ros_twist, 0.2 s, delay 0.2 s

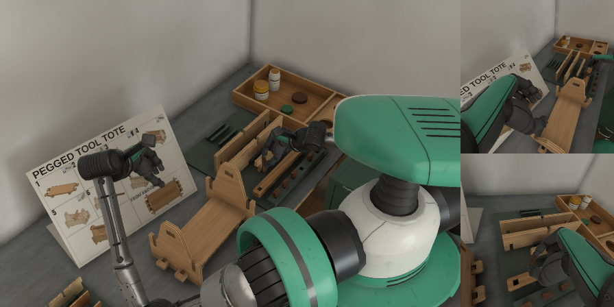R 529 -90 120, 10 40 -91, 97 -25 -1, 8, tips 16 31 124, 17 62 125, 6 45 63, -10 43 56, -22 42 51. L 438 269 317, -13 -48 -87, -97 26 1, 34, tips 15 -23 124, 21 -71 125, 4 -71 125, -12 -72 122, -27 -74 109. Base. Camera -311 471 1131, 63 -33 -70, -46 -89 0

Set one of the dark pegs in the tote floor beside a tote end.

right_twist: {linear: {x: 0.011, y: 0.117, z: 0.000}, angular: {x: -0.03, y: 0.00, z: 0.70}}
right_gripper: {position: 0.000}
right_thumb: {thumb_x: 0.000, thumb_y: 0.000, thumb_z: 0.000}
right_index: {index_x: 0.000, index_y: 0.000, index_z: 0.000}
right_middle: {middle_x: 0.000, middle_y: 0.000, middle_z: 0.000}
right_ring: {ring_x: 0.000, ring_y: 0.000, ring_z: 0.000}
right_little: {little_x: 0.000, little_y: 0.000, little_z: 0.000}
left_twist: {linear: {x: 0.000, y: 0.000, z: 0.000}, angular: {x: 0.00, y: 0.00, z: 0.00}}
left_gripper: {position: 0.033}
left_thumb: {thumb_x: 0.000, thumb_y: 0.000, thumb_z: 0.000}
left_index: {index_x: 0.000, index_y: 0.000, index_z: 0.000}
left_middle: {middle_x: 0.000, middle_y: 0.000, middle_z: 0.000}
left_ring: {ring_x: 0.000, ring_y: 0.000, ring_z: 0.000}
left_little: {little_x: 0.000, little_y: 0.000, little_z: 0.000}
cmd_vel: {linear: {x: 0.000, y: 0.000}, angular: {z: 0.00}}
